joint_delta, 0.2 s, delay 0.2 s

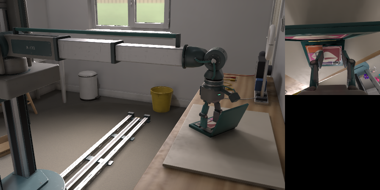R joints 1 90 235 237 0 -90 33, 982 -13 47, 0 0 -100, -56 -83 0, 52. Torso joints 582. Base. Camera 1078 -902 440, -35 88 -32, 93 37 0

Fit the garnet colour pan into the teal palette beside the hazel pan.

R499496500500500504500494 B500500500
